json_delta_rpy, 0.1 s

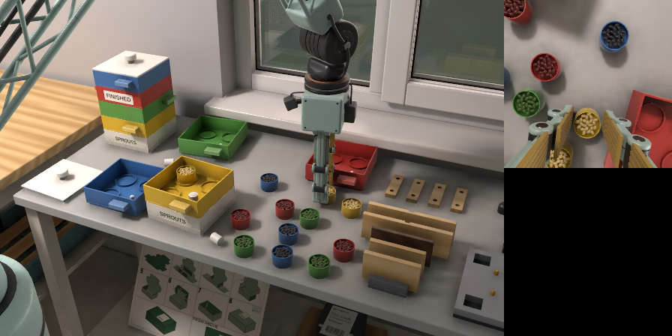R 685 -368 40, 1 0 -100, 98 18 0, 49. Base. Camera -321 -714 739, 76 39 -52, 44 -90 -3

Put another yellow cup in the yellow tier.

{"arm": {"grip": 0.21}}
